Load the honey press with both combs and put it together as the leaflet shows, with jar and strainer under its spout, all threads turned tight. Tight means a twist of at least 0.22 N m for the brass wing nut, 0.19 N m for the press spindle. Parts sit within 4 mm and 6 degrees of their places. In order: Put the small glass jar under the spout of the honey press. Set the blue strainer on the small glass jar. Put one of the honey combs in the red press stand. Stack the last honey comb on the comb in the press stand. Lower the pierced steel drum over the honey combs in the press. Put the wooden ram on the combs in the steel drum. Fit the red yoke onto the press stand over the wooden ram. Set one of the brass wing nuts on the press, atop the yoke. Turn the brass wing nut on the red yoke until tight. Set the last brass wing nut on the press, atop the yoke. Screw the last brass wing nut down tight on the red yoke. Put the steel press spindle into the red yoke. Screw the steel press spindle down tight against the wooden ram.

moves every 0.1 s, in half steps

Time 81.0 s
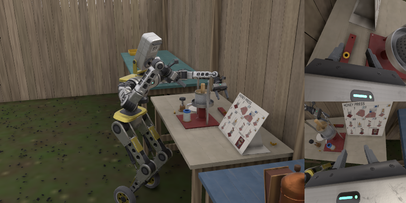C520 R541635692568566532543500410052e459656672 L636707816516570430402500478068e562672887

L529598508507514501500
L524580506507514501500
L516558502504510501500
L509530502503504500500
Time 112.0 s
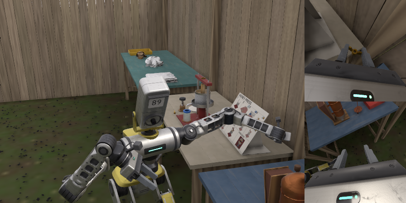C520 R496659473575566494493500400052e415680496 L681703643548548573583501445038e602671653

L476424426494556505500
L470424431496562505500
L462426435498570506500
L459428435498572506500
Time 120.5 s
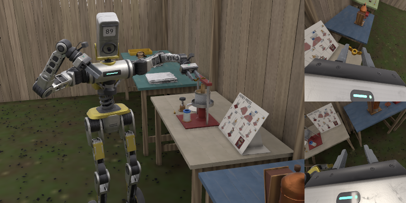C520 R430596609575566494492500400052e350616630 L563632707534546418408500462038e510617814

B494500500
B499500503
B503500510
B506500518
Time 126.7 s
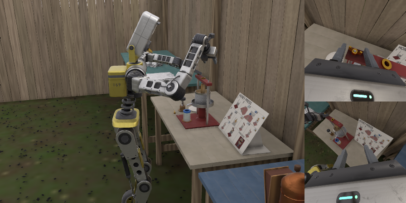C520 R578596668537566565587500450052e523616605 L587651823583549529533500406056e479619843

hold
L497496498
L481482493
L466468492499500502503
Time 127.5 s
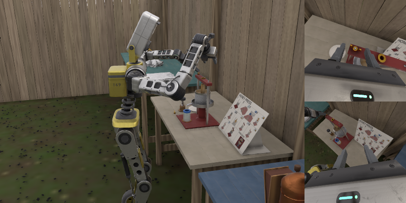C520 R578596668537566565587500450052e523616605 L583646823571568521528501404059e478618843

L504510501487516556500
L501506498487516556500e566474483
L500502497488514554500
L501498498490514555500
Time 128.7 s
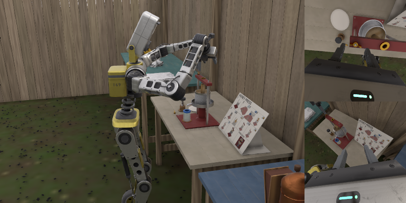C520 R578596668538566565587500450052e523616605 L585645823500600500506500400059e515607827

L502516501503502500500
L500532500
L499538502
L500532500
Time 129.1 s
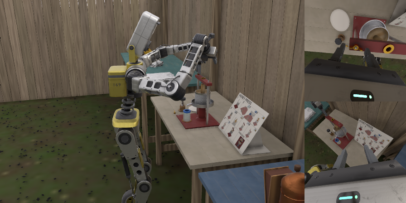C520 R578596668537566565587500450052e523616605 L585651823500600501505501400059e514609828

L500518500
hold
hold
L500500500500500500460
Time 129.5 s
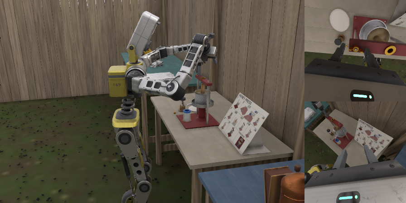C520 R578596668537566565587500450052e523616605 L585653823500600501505501400058e514610828

L500500500500500500460
L500500500500500500460
L500500503500500500490
L500500503500500500490
L500500503503500500490
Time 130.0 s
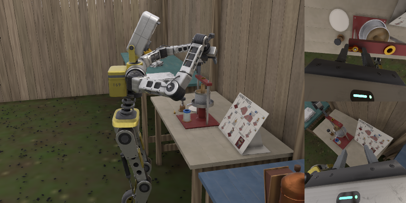C520 R578596668537566565587500450052e523616605 L585653823500600501504501400039e514610828

hold
L500500503500500500500
hold
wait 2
L500500503501528498500
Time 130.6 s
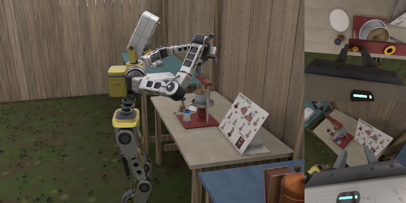C520 R578596668537566565587500450052e523616605 L585653823500600501502501400039e514610828

L500500503501558498500
L500500503502568501500
L500500503502564501517
L500500503501540498500
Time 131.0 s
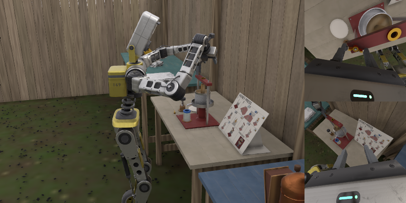C520 R578596668537566565587500450052e523616605 L585653823500600501457501410056e514610828

hold
L500500500500504500500
L497498500
L484492511
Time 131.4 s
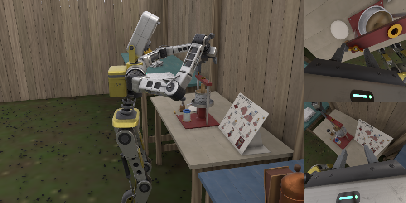C520 R578596668537566565587500450052e523616605 L584652824501600501454501411056e513610828

L473486525
L482490534
L496496535
L508500532
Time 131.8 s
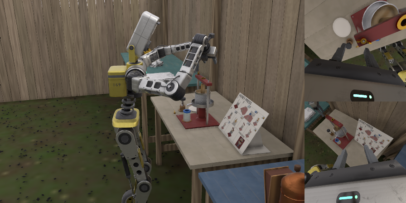C520 R578596668537566565587500450052e523616605 L581650831501600501454501411056e510610831

L516500528
L524500528
L530500526
L535500510
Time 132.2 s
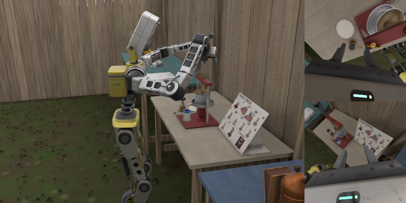C520 R578596668538566565587500450052e523616605 L587650836500600500454501411056e515609827

L539500492
L537500481
L534502476
L520502467
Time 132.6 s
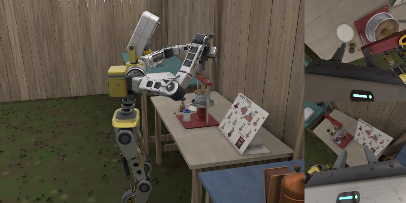C520 R578596668537566565587500450052e523616605 L595651832500600501454501411056e524608819

L502500461
L484500462
L473500469e468496531
L467500484
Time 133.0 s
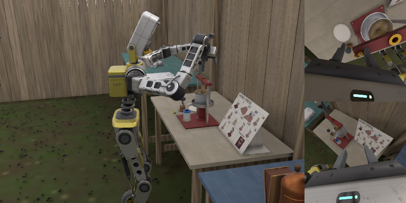C520 R578596668537566565587500450052e523616605 L591651825501600501454502411056e520608823

L459500504
L459500517
L463500525
L479500534
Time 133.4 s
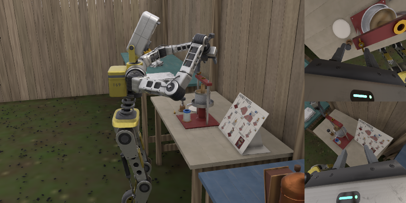C520 R578596668537566565587500450052e523616605 L583651829501600501454501411056e512609829

L498500542
L515500539
L528502532
L535502514
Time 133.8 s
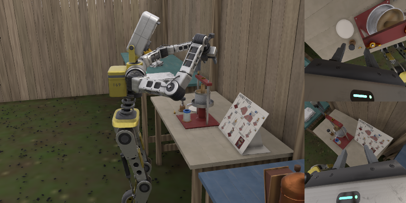C520 R578596668538566565587500450052e523616605 L587651836500600500454501411056e515609827

L539502495
L539500482
L536500477
L523500467
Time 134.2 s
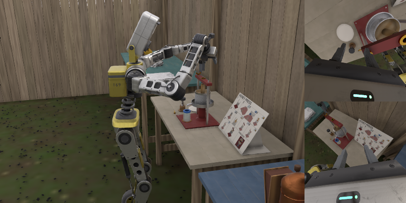C520 R578596668537566565587500450052e523616605 L594651832500600501454501411056e523608819

L505500461
L487500462
L474500468
L466500482
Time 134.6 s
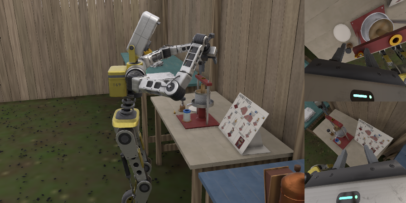C520 R578596668537566565587500450052e523616605 L591651825501600501454502411056e520608823

L460500502
L459500517
L463500525
L477500533
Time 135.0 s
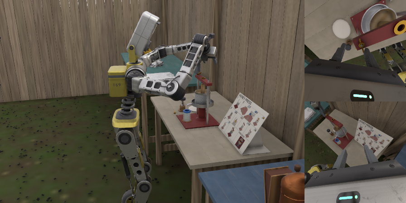C520 R578596668537566565587500450052e523617605 L583651829501600501454501411056e512610829

L495500539
L512502540
L524502534
L535502517
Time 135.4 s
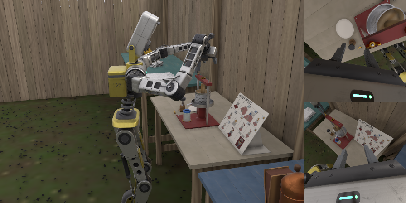C520 R578596668537566565587500450052e523616605 L586651836500600501454501411056e515609827

L541500496
L541500483
L536500477
L523502467
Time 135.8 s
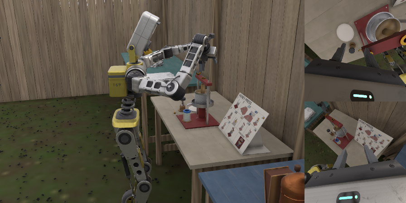C520 R578596668537566565587500450052e523616605 L594651833500600501454501411056e523608819

L508502461
L491500460
L476500466
L466500482
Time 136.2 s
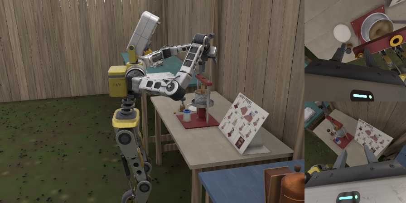C520 R578596668537566565587500450052e523616605 L591652825501600501454501411056e521609822

L459500501
L459500514
L463500522
L477500533
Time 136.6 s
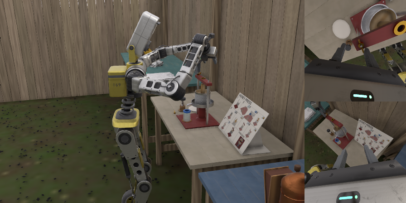C520 R578596668537566565587500450052e523617605 L583652828501600501454501411056e512610829

L494500541
L511500541
L523500536
L533502516
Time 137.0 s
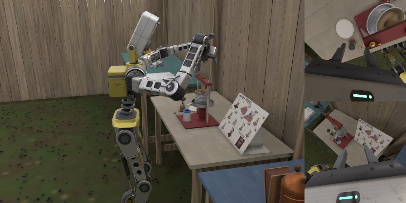C520 R578596668537566565587500450052e523617605 L586652836500600500454501411056e514610828

L540502498
L541502483
L537502478
L526500470
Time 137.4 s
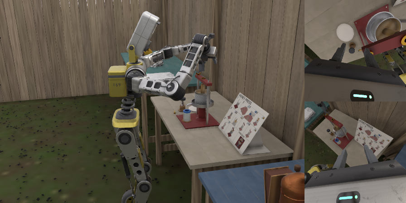C520 R578596668537566565587500450052e523616605 L594652833500600501454501411056e523609820

L511500460
L492500458
L477500464e472494529
L466500482e463496535
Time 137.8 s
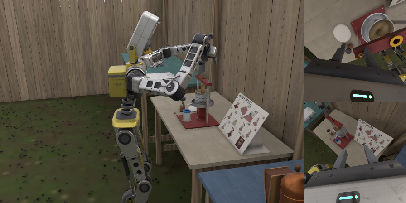C520 R578596668537566565587500450052e523616605 L592652825501600501453502411056e521609822

L460500499
L459500514
L463500522
L476500532
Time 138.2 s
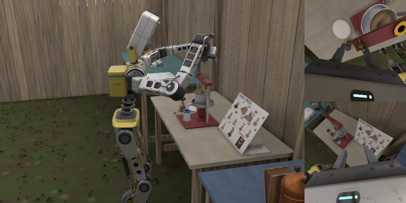C520 R578596668537566565587500450052e522616605 L584652828501600501454501411056e512609829

L489500534
L491502511
L495504481
L508508461
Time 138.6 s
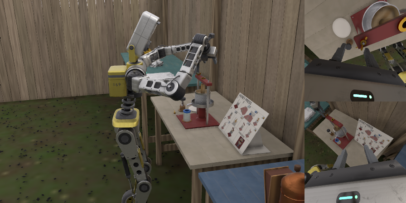C520 R578596668537566565587500450052e522616605 L582653828501600501454501411056e510610831

L521510456
L518508471
hold
L500502500
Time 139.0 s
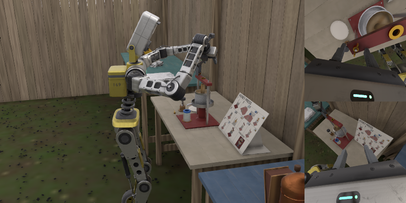C520 R578596668537566565587500450052e523616605 L585654823501600501454501411056e513610828

hold
hold
hold
L500500500500500500460
L500500500500500500460
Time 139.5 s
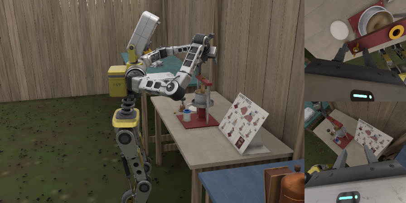C520 R578596668537566565587500450052e522616605 L585654823501600501454501411033e513610828

L500500500500500500460
L500500500500500500481
hold
hold
L500498503500524500500
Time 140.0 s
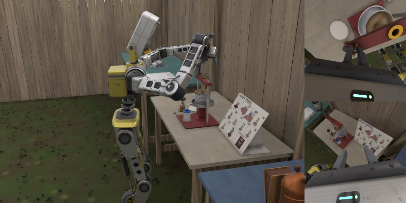C520 R578596668537566565587500450052e522616605 L585654823500600501451501413016e513610828

L502498504500568500500
L502498504501598498500
L500498503501608498500
L500498503501610498500
